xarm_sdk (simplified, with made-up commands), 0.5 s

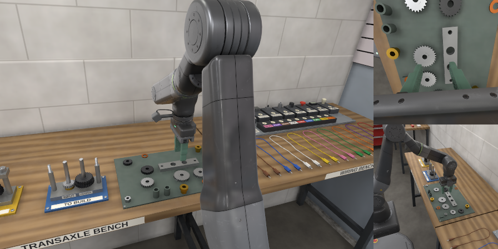R 536 -66 86, 0 1 -100, 100 -3 0, 49. Base. Camera -138 215 564, 82 -36 -45, -38 -92 6
arm.set_servo_cartesian([535.6, -66.4, 86.0, 179.9, -0.4, 88.3])
arm.set_gripper_position(378)
base.move(0.0, 0.0, 0.0)

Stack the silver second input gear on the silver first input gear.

arm.set_servo_cartesian([529.3, -184.0, 56.2, 179.9, -0.1, 88.2])
base.move(-0.1, 0.1, 0.0)
